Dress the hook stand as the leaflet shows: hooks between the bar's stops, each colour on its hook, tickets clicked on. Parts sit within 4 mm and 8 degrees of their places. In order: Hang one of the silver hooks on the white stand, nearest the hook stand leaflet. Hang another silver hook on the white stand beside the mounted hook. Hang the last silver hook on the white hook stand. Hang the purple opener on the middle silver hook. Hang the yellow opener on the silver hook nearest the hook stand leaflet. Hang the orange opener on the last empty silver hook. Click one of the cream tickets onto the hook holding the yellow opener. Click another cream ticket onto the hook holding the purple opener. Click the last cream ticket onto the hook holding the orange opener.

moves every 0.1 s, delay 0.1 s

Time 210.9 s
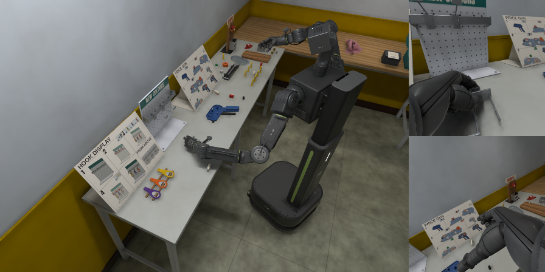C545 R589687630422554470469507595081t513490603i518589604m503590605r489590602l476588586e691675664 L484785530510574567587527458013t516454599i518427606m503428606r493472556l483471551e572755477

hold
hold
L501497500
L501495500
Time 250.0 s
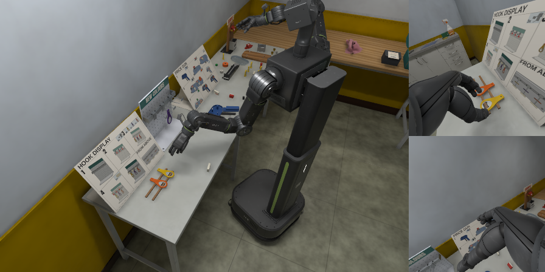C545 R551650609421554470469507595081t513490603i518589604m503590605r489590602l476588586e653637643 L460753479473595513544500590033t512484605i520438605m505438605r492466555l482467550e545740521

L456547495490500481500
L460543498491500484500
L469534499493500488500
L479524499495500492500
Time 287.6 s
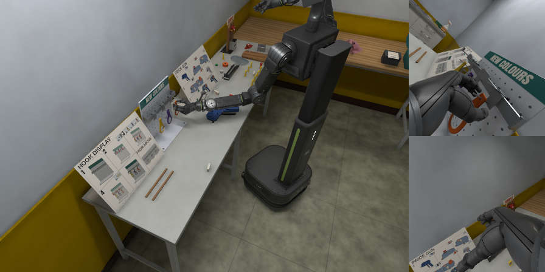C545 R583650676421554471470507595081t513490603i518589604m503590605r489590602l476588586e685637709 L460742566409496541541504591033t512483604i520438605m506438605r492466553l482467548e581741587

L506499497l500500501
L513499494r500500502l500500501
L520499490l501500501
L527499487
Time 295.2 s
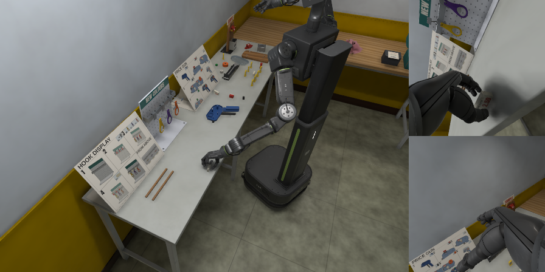C545 R583650676421554471470507595081t513490603i518589604m503590605r489590602l476588586e685637709 L508783481470589465593519469035t512484604i520438605m506437605r492466556l483467550e604716512

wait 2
Lt500494500i500506500m500505500
Lt500489500i500512500m500511500
Lt500488500i500512500m500512500
Lt501496499i499503499m500502499
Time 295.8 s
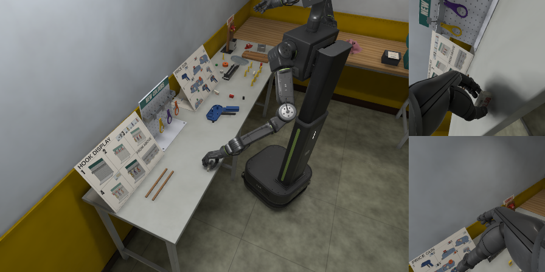C545 R583650676421554471470507595081t513490603i518589604m503590605r489590602l476588586e685637709 L508782481470589465593519469016t512475605i520448606m506446605r492466556l483467550e604716512

Lt502482494i498509497m499508497r500500498l500500499
Lt500497500i500502500m500503500r499500500l500500501
Lt501492498i500505499m500505499r500500499l499500500
Lt503477489i498513494m499511494r500500498l500500498
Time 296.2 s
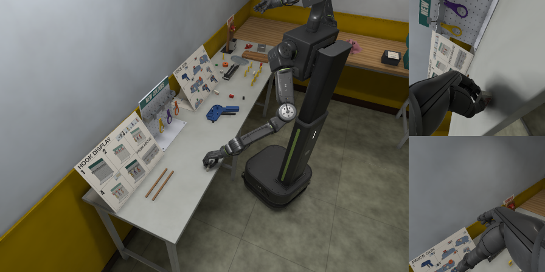C545 R583650676421554471470507595081t513490603i518589604m503590605r489590602l476588586e685637709 L508782481470589465593519469008t513470604i520450605m506449605r492466555l482467550e604716512

Lt505467479i497518491m499516490
Lt504471483i497515493m499513493r500500498
L501498500t504472485i498518493m501514494r500500498l501499498
L501497500t503472485i498520492r500500498
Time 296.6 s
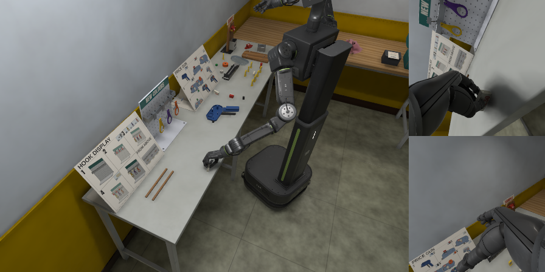C545 R583650676421554471470507595081t513490603i518589604m503590605r489590602l476588586e685637709 L508782481470589465593519469005t515468603i521450605m504450604r492466552l482467547e604716512

L501493500t502473485i496518492r500500498l500500498
L501488500t502477489i493511495m498512494r500500498l500500498
L501481500t503483493i495507497m498509496r500500498e507493496
L501476500t503488496i497506498m499507497r500500498l500499498e509497499
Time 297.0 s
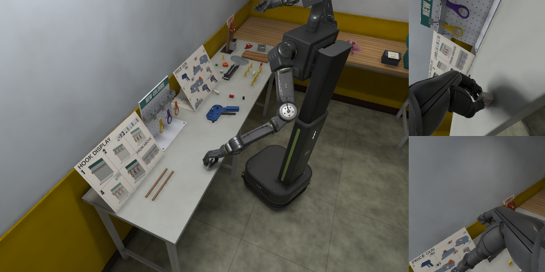C545 R583650676421554471470507595081t513490603i518589604m503590605r489590602l476588586e685637709 L508779481470589465593519469006t512469603i521452605m505449605r492466550l482466545e605714511

L501475500t503491497i498506498m500506498r500499498e509499501
L501478500t502491497i498505498m500505498
L501485500t501491497m500504498l500499499
Lt501490496r499499499
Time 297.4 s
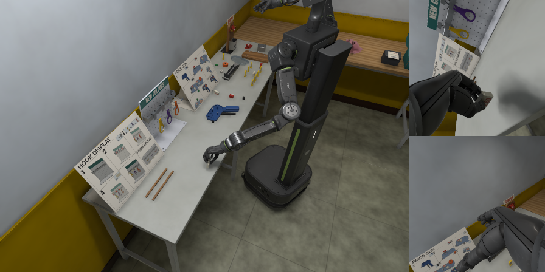C545 R583650676421554471470507595081t513490603i518589604m503590605r489590602l476588586e685637710 L508772481471589465593518469007t513470604i519451605m505450605r492465548l482465543e608714511

Lt502486495i499508497m500505498
Lt502483493i499509496m499507497
Lt502480492i499511496m499508496
hold
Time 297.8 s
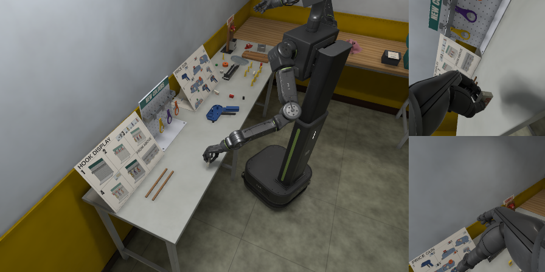C545 R583650676421554471470507595081t513490603i518589604m503590605r489590602l476588586e685637710 L508771481471589465593519469006t513470603i520451605m505451604r491464547l482465543e608714511

L500498501t502479491i498512496m500509496
L497493503t502481491
L492486507500501500500t502483493i497510496m500508497
L484476513501503499500t502485494i498509496m499507497e492503501
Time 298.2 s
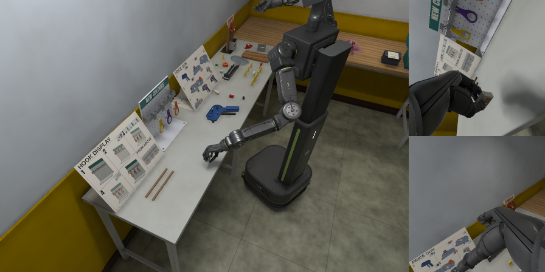C545 R583650676421554471470507595081t513490603i518589604m503590605r489590602l476588586e685637710 L507769482470589465593519469006t513470603i520452605m506451605r491464547l482465543e608713511

L476466519502504499500t502487496i498508497m499506498e487502500
L469458524502505499500t501488496i499507497m499505498e480498496
L464453528502506499500t501489496m499504498e473491492
L460452532502507498500t501490496i499506498e467489492
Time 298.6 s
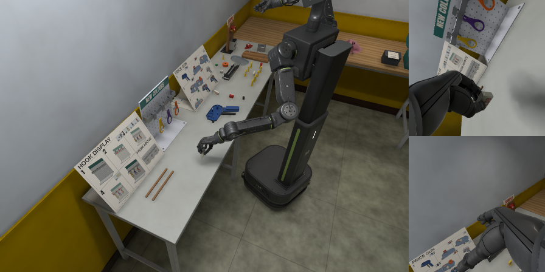C545 R583650676421554471470507595081t513490603i518589604m503590605r489590602l476588586e685637709 L497757489470590468592518464007t513470604i520452605m505451605r491464547l482465543e602713510

L458452534502507498500e461495498
L457453535502506498500t502486495i498507498m500505498e457495500
L457453535501505498500t502482493i498509496m500506497e455491500
L456455536500505498500t502481493i498510496m500507497
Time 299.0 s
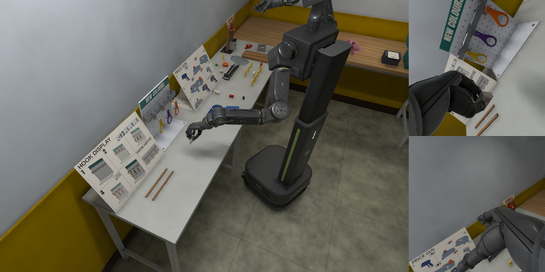C545 R583650676421554471470507595081t513490603i518589604m503590605r489590602l476588586e685637709 L482742500470591473589516458007t513470604i519451605m505451604r491464547l482465543e588710509

L456456536499504499500t502482493
L455459537498503500500
L455462538497501500500t502484494
L456468537496499501500
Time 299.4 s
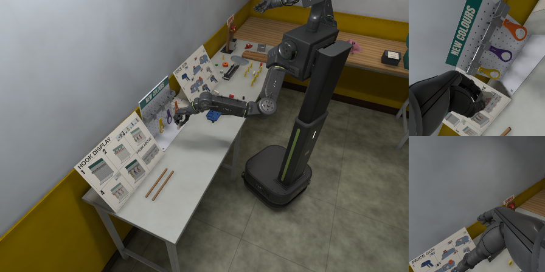C545 R583650676421554471470507595081t513490603i518589604m503590605r489590602l476588586e685637709 L466728513471591472588514454006t513470604i519451605m505451605r491464547l482465543e571703509

L459475534496498501500t501486495i499509497m500506498
L467484527496498502500t501487495m500505498
L477491520497498502500i499508497
L488496511498498502500t501488496
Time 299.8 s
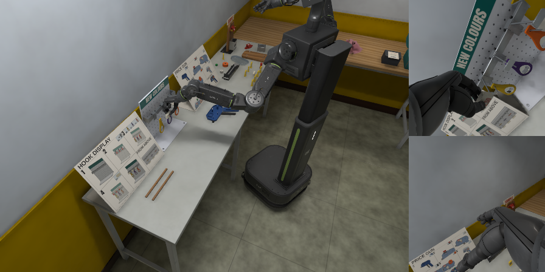C545 R582650676421554471470507595081t513490603i518589604m503590605r489590602l476588586e685637709 L453722522471590467589513456007t513470604i520451605m506451605r491464547l482465543e558697513

Lt501489496i499507497m499504498
L499498501
Lt501490497i499506498
L501499500t501487496i499507498m500505498
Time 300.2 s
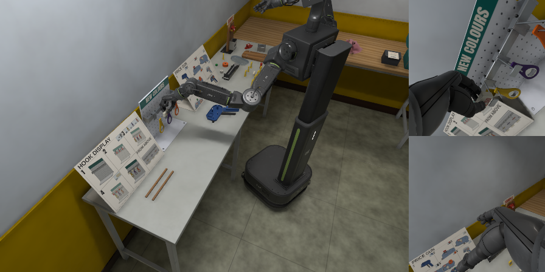C545 R583650676421554471470507595081t513490603i518589604m503590605r489590602l476588586e685637709 L452721523470589466589513457007t513470604i520452605m505451605r491464547l482465543e557697514

Lt502485494i498508497m500506497
hold
Lt501487495m499505498
L503499500t501488496i499508497
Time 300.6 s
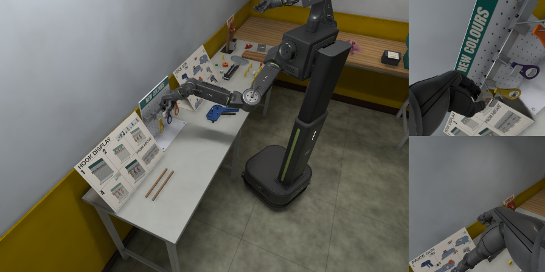C545 R583650676421554471470507595081t513490603i518589604m503590605r489590602l476588586e685637709 L451722523470589466589513457007t513470604i519451605m506451604r491464547l482465543e557697514

Lt501486495i499509497
hold
hold
L501501499500500499500
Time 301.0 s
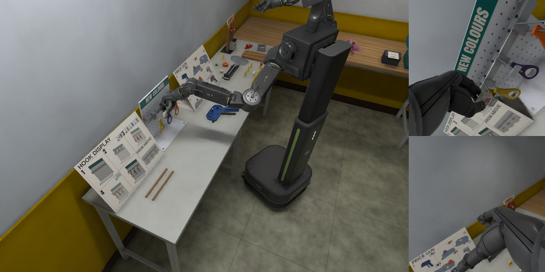C545 R583650676421554471470507595081t513490603i518589604m503590605r489590602l476588586e685637709 L452722523470589466589513457007t513470604i519452605m505450605r491464547l482465543e557697514

L501503498500500498500t502488496i499508497
L501506498
L501508499501500498500i499507497
L500510500t501488496
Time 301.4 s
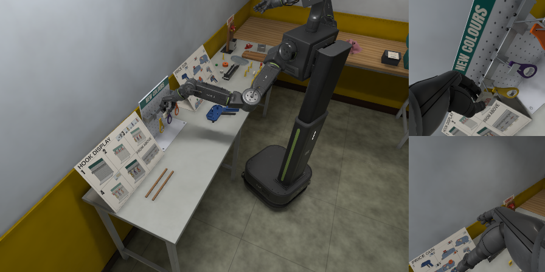C545 R583650676421554471470507595081t513490603i518589604m503590605r489590602l476588586e685637709 L452724523472590466589512457007t513470604i520452605m505451605r491464547l482465543e557697514

L500510500m500504498
L501509500
L502508500t501487495m500505498
L502505500
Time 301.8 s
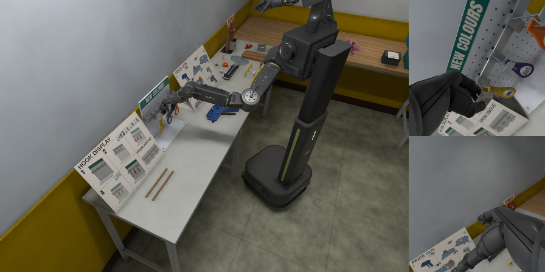C545 R583650676421554471470507595081t513490603i518589604m503590605r489590602l476588586e685637709 L451727523473590467589511457007t513470604i520452605m505451605r491464547l482465543e557698515

Lt501486495i498508497
Lt502485495i498509497m500506498
Lm500506497
hold
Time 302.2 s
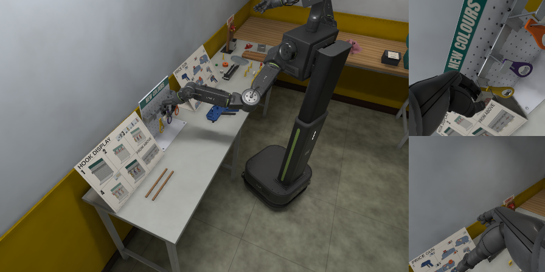C545 R583650676421554471470507595081t513490603i518589604m503590605r489590602l476588586e685637709 L451728523473590467589511457007t513470604i519451605m506450605r491464547l482465543e557698515

Lt501487495
Lt503477489i498513494m499510495l500500501
Lt505465479i497520490m498516491r500500501
L501499500t506462476i497522489m498518490
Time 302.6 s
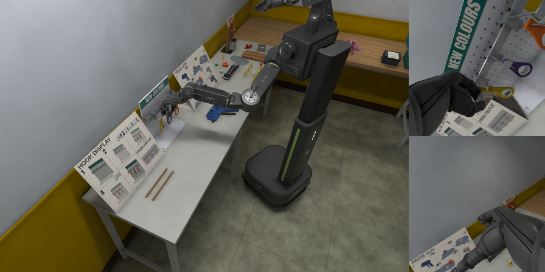C545 R583650676421554471470507595081t513490603i518589604m503590605r489590602l476588586e685637709 L451728523473590467589511457005t513469604i519452605m507451604r491464547l481465543e557698515

L501500500t506462475i497523488r500499500
L501502500m496518490l500500499
L502504500
L502506500r500500499
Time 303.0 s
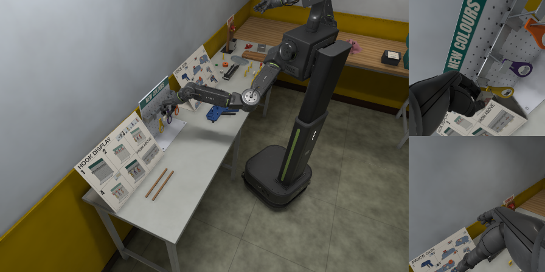C545 R583650676421554471470507595081t513490603i518589604m503590605r489590602l476588586e685637709 L451729523472590467589511457005t513469603i519452605m505451604r491464548l481465543e557698515

L501508499e500498499
L501510499
L500512499
L500512499
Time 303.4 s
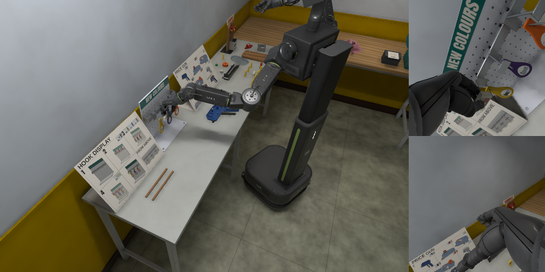C545 R583650676421554471470507595081t513490603i518589604m503590605r489590602l476588586e685637710 L452729523472590467589512457005t511468603i518452605m505451604r491464547l481465542e557697515

L500512498i497522489m499520489
L500511498
L500509498
L500505499
L500500499
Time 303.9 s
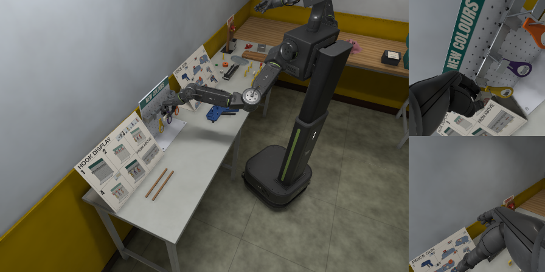C545 R584650676421554471470507595081t513490603i518589604m503590605r489590602l476588586e685637709 L452729523471590467589512457004t511468603i520451605m506451605r491464547l481465542e557697514

L501496499
L501493499
L501492500
L502492500
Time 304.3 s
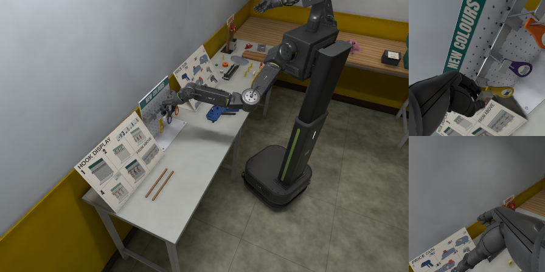C545 R582650676421554471470507595081t513490603i518589604m503590605r489590602l476588586e685637709 L451728523473590467589511457005t513469603i520452605m506451605r491464547l481465542e556697514

hold
hold
hold
L502500499t505463476
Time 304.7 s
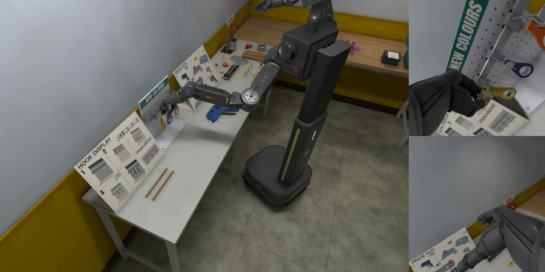C545 R583650676421554471470507595081t513490603i518589604m503590605r489590602l476588586e685637709 L451727523473590467589511457005t513468603i521451605m506451605r491464547l481465542e557697514

L502501500
L502502500
L502503500
hold
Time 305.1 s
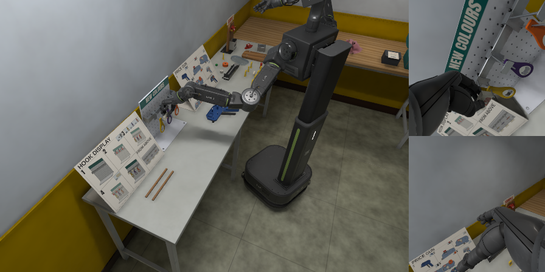C545 R583650676421554471470507595081t513490603i518589604m503590605r489590602l476588586e685637709 L451728523473590467589511457005t513468603i521451605m506451605r491464547l481465542e557697514

hold
hold
hold
Lt501479491i497511496m499511495
Lt499500500i500501500m500501500
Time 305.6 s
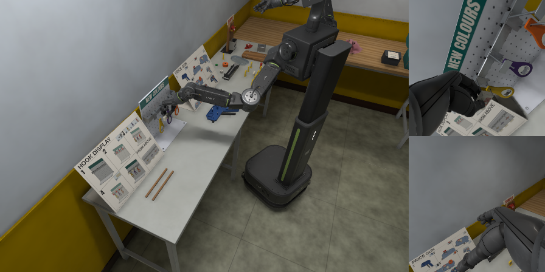C545 R583650676421554471470507595081t513490603i518589604m503590605r489590602l476588586e685637709 L451728523472590467589511457005t513469604i520451605m506451605r491464547l481465542e557697514

Lt500501500i500499500m500499500
Lt500501500i501498500m500498500
Lt500501499m500498499
Lt500502500i500498500m500497500
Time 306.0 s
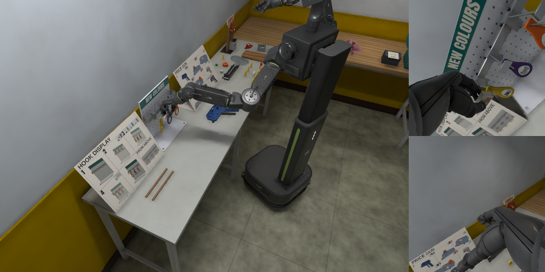C545 R583650676421554471470507595081t513490603i518589604m503590605r489590602l476588586e685637709 L451728523473590467589511457010t513471604i521449606m506449605r491464547l481465542e557697514

Lt500509500i500493500m500492500r500501503l501501503
Lt500512500i499489499m499489500l500501502
Lt500510501m499492500r500502506l501502505
Lr500500503l500501502
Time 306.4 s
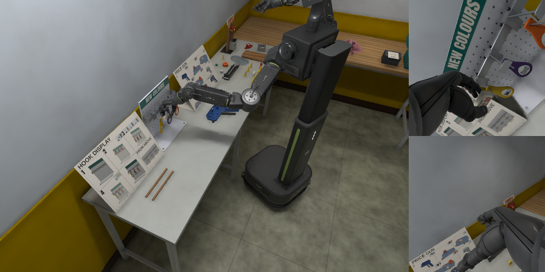C545 R583650676421554471470507595081t513490603i518589604m503590605r489590602l476588586e685637709 L451729523473590467589511457031t513482604i520439605m506438605r491465550l481466545e557697514

Li500498500r500499503
Lr500500502l500500501
L502496500r500500502
L504492502
L509485503r500501501l501500501
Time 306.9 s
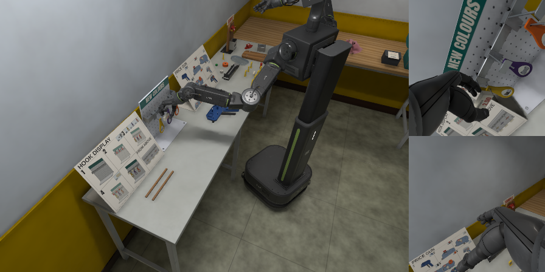C545 R583650676421554471470507595081t513490603i518589604m503590605r489590602l476588586e685637709 L451728523473590467589511457034t513484605i520437605m505438605r491465554l482467548e557697514

L517477503r500501501l501500501
L523474502l500500501
L524477500l500500502
L520483499
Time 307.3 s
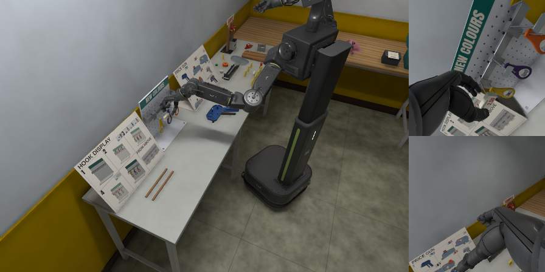C545 R583650676421554471470507595081t513490603i518589604m503590605r489590602l476588586e685637709 L456721524472590467589512456034t513484605i520437605m505438605r492466555l482467549e561698512

hold
hold
hold
hold
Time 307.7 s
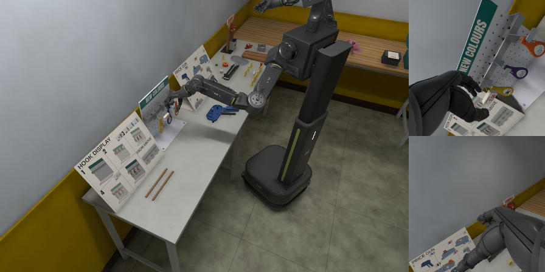C545 R583650676421554471470507595081t513490603i518589604m503590605r489590602l476588586e685637709 L460718524472590467589511457034t513484605i520437605m505438605r492466555l482467550e562699511

hold
L508500502500503500500
L516501504500506500500
L528504508500511500500
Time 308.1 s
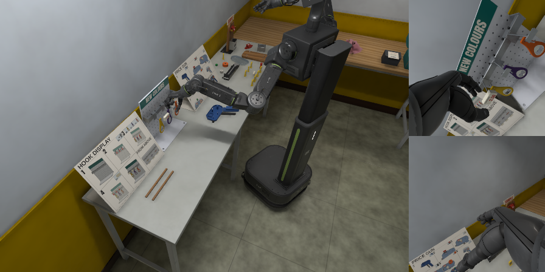C545 R583650676421554471470507595081t513490603i518589604m503590605r489590602l476588586e685637709 L461718525472590467589511455034t513484605i520437605m505438605r492466555l482467550e564699511

L538506513500515501500
L547507519501520501500e539513489
L553508524502522500500
L555509529502524500500e541517496
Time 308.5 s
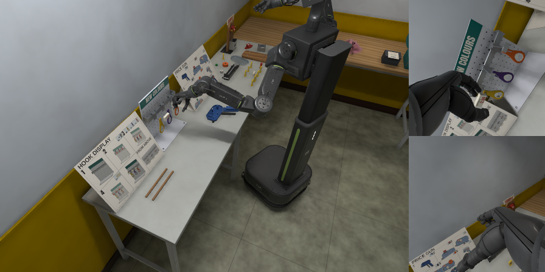C545 R583650676421554471470507595081t513490603i518589604m503590605r489590602l476588586e685637709 L473721530466590473579512440034t513484605i520437605m505438605r492466555l482467550e576704508

L555510533502525499500e538522503
L553510538501525500500e535520505
L552510543502525500500
L551510547502525500500
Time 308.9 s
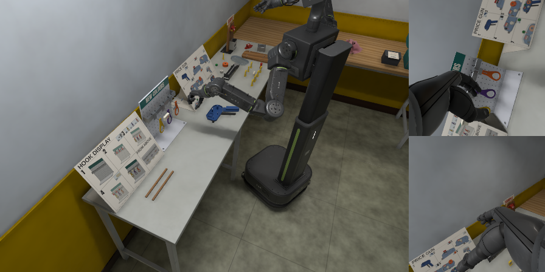C545 R583650676421554471470507595081t513490603i518589604m503590605r489590602l476588586e685637709 L490724542459590484559513421034t513484605i520437605m505438605r492466555l482467550e589710509

L549511549502525499500
L546512552502525499500
L544513554502525499500
L541514556502525499500
